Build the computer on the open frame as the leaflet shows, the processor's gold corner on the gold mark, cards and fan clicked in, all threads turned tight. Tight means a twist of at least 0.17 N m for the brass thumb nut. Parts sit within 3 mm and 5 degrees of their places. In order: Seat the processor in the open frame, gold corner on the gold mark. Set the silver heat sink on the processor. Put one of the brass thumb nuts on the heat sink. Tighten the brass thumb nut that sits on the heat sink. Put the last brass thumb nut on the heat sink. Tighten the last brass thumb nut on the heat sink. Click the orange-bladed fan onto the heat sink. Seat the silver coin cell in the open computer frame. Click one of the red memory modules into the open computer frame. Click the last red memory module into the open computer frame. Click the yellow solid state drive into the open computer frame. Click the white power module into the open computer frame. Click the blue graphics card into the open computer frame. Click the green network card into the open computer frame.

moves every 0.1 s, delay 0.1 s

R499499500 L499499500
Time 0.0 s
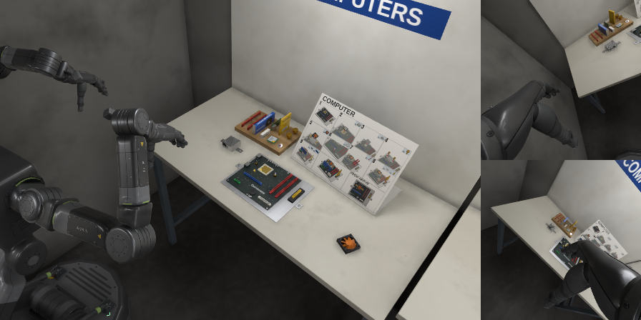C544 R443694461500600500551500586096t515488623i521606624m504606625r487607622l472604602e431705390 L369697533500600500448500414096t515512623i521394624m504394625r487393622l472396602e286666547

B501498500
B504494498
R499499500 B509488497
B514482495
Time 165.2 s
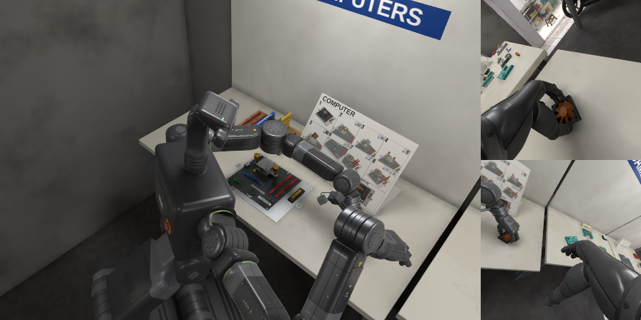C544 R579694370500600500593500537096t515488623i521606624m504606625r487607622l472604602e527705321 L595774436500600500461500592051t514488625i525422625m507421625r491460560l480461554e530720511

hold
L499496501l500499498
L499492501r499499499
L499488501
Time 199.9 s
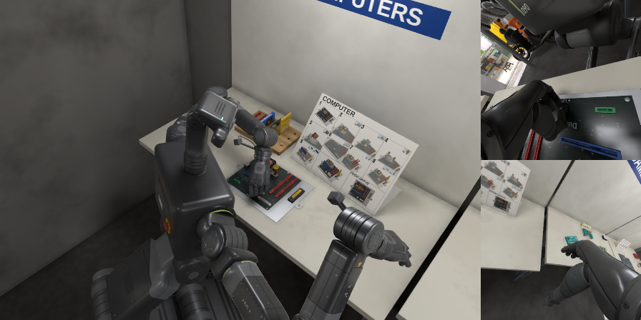C544 R579694370500600500593500537096t515488623i521606624m504606625r487607622l472604602e527705321 L515774492500600500523500597000t517463606i518443608m506457574r490460566l479461559e475724575

L497503500
L497504500i499499502
L497505500
Li499499502
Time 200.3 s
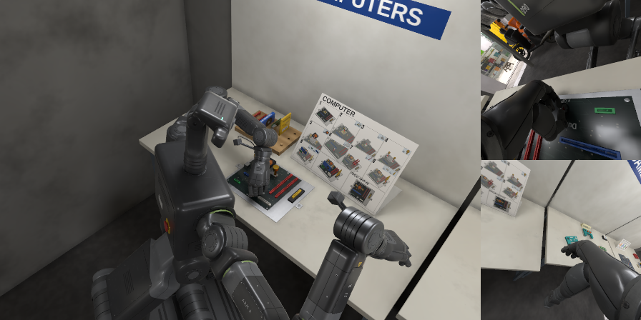C544 R579694370500600500593500537096t515488623i521606624m504606625r487607622l472604602e527705321 L514774492500600500522500597000t517463606i519444607m506457574r490460566l479461559e475725575

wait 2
L498496502i499498503
L498488502
L499482501
L499481500t500499500i500501499e501490501
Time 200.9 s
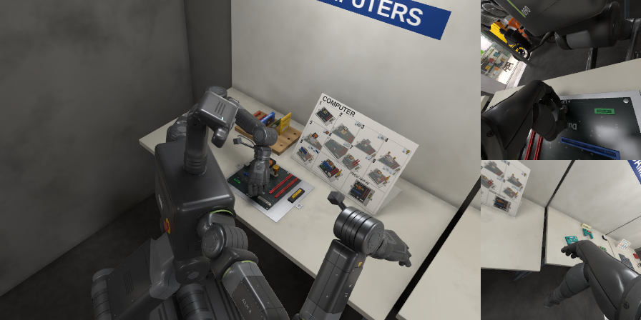C544 R579694370500600500593500537096t515488623i521606624m504606625r487607622l472604602e527705321 L514772492500600500523500597000t517463607i518442610m506457574r490460566l479461559e475724575

L499488500i500501498e502491500
hold
L500499501
hold
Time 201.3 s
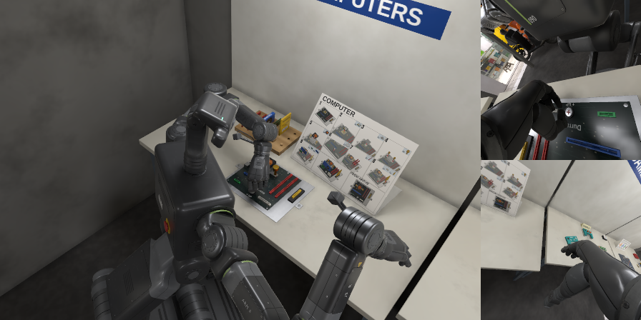C544 R579694370500600500593500537096t515488623i521606624m504606625r487607622l472604602e527706321 L514767492500600500523500597000t517462607i518443608m506457574r490460566l479461559e475721575

hold
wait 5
L491506504
L485513508
L485516508
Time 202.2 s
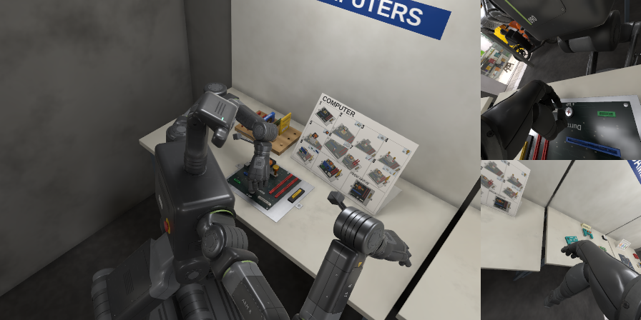C544 R579694370500600500593500537096t515488623i521606624m504606625r487607622l472604602e527705321 L513768492500600500523500597000t517462607i518443608m506457574r490460566l479461559e474721575

L491514505
L498508501
L501503500
L503500499
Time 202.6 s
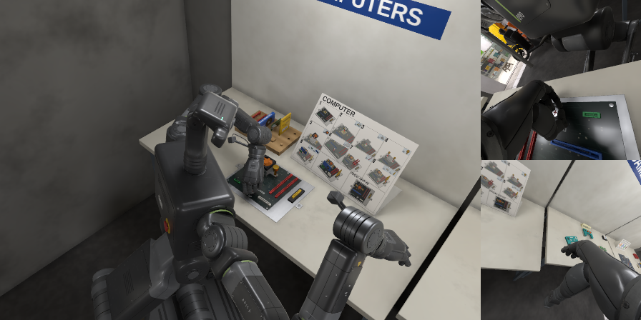C544 R579694370500600500593500537096t515488623i521606624m504606625r487607622l472604602e527705321 L509773494500600500523500597000t517462607i518443608m506457574r490460566l479461559e469723576

L503499499
L503499499
L503499499
L504500499
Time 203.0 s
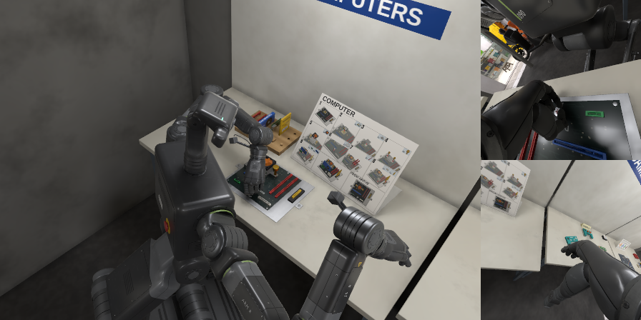C544 R579694370500600500593500537096t515488623i521606624m504606625r487607622l472604602e527705321 L511774494500600500523500597000t517462607i518443608m506457574r490460566l479461559e471724576

L504500498
L503500499
L503500498t499500499
L504500498
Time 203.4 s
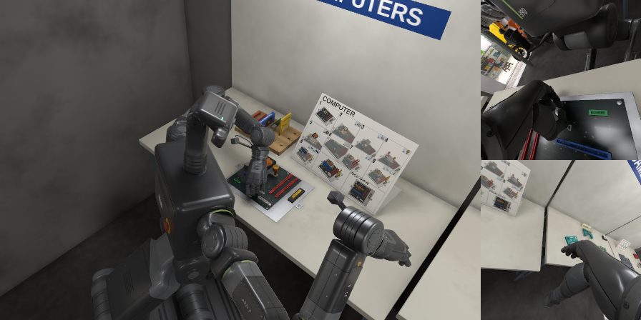C544 R579694370500600500593500537096t515488623i521606624m504606625r487607622l472604602e527705321 L512774493500600500523500597000t519463607i518443608m506457574r490460566l479461559e473724576

L505500498t498499499
L505500498
L504500497t497496498
L502501498t497495498
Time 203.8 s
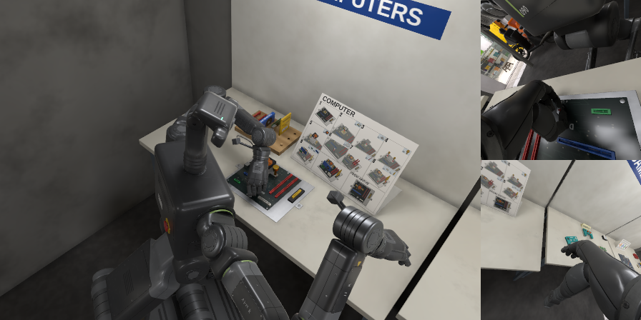C544 R579694370500600500593500537096t515488623i521606624m504606625r487607622l472604602e527705321 L513774493500600500522500597000t519466608i519444608m506457574r490460566l479461559e474724575

Lt498495497
L498502500t499494497
L498503500t501495497i500502499
Lt502493496i501505498m500500498r500500498l500500498
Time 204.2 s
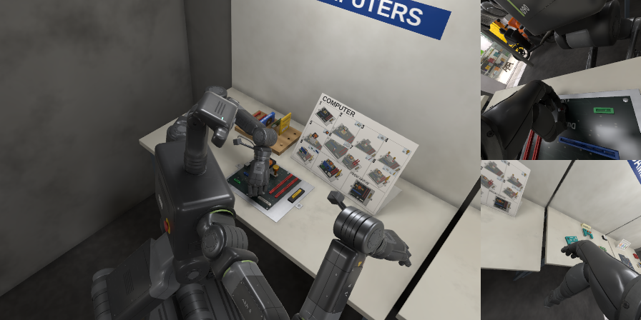C544 R579694370500600500593500537096t515488623i521606624m504606625r487607622l472604602e527705321 L514774492500600500522500597000t516465607i519444608m506457574r490460566l479461559e475724575

L499503499t503490495i501507497m500500497r500500497
Lt503487493i502508495m500500497l501500497
Lt503489495i501505498m500500497r500500497
Lt501499501i499493504m500500503r500500502l500500502
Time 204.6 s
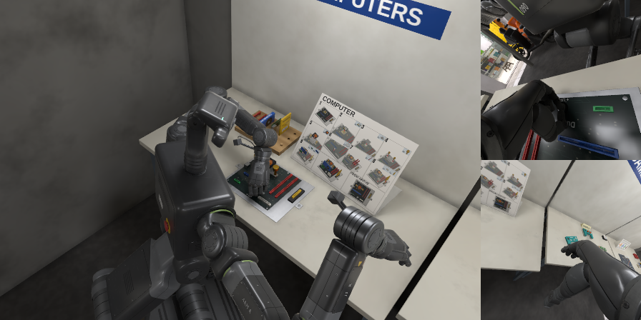C544 R579694370500600500593500537096t515488623i521606624m504606625r487607622l472604602e527705321 L515775493500600500522500597000t517463606i520450604m506457571r490460563l479461557e474725575

L497496497r500500502l500500502
L497489498t501499501r500500503
L498483499t501497500i499496502l500500502
L498480500i499499500
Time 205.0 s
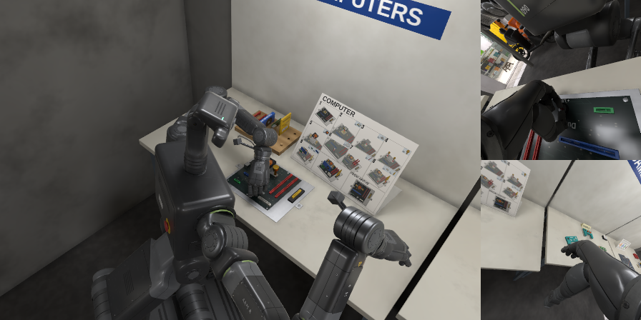C544 R579694370500600500593500537096t515488623i521606624m504606625r487607622l472604602e527706321 L514773492500600500523500597000t517464607i519444608m506457574r490460565l479461558e475724575

L499485501t500500499l500500501
L499492501i500501500
hold
hold
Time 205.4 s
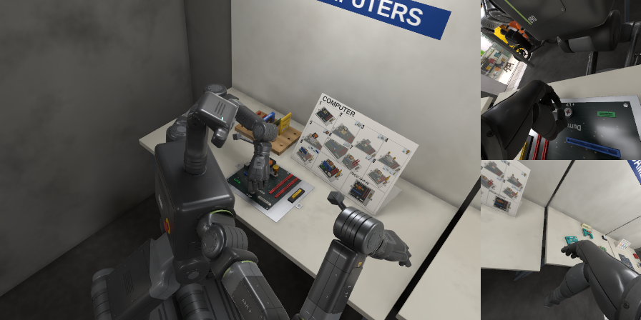C544 R579694370500600500593500537096t515488623i521606624m504606625r487607622l472604602e527705321 L514767492500600500523500597000t518462606i518443608m507457574r490460566l479461560e475722575

hold
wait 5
L500492501e501493500
L500485501
L500481501
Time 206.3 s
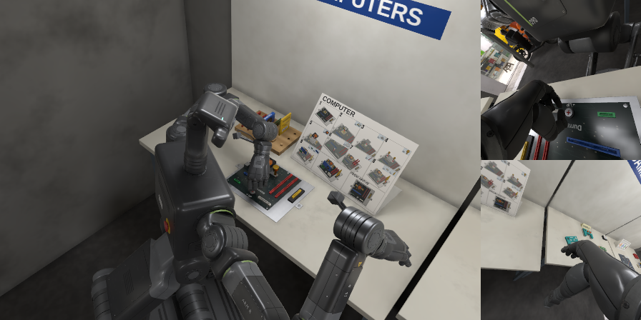C544 R579694370500600500593500537096t515488623i521606624m504606625r487607622l472604602e527705321 L514765492500600500523500597000t517463606i519444608m507457574r490460566l479461560e475721575

L499482500
L499488500
hold
hold
